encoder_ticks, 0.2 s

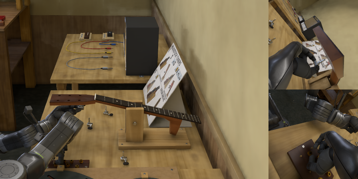R joints 83 55 -73 109 112 -75 -57, 416 -163 30, 0 0 -100, -28 96 0, 11, tips 17 28 106, 18 65 107, 6 43 74, -10 40 66, -21 39 60. L joints 30 -1 -51 108 -80 -80 159, 535 41 136, 95 -19 23, -19 -98 -1, 5, tips 17 -33 124, 16 -61 126, 7 -45 62, -10 -43 56, -22 -42 51. Torso joints 176. Base. Camera 295 -1468 865, 28 88 -39, 96 -30 2
2998,2677,1223,3287,3328,1194,1403,11,17,28,106,18,65,107,6,43,74,-10,40,66,-21,39,60,2384,2036,1472,3271,1135,1143,3855,5,17,-33,124,16,-61,126,7,-45,62,-10,-43,56,-22,-42,51,176,0,0,2048

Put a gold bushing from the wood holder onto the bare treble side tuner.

2988,2678,1220,3286,3321,1201,1397,12,17,28,106,18,65,107,6,43,75,-10,40,67,-21,39,60,2387,2036,1473,3272,1133,1144,3856,0,17,-49,118,19,-43,119,7,-45,62,-10,-43,56,-22,-42,51,176,0,0,2048
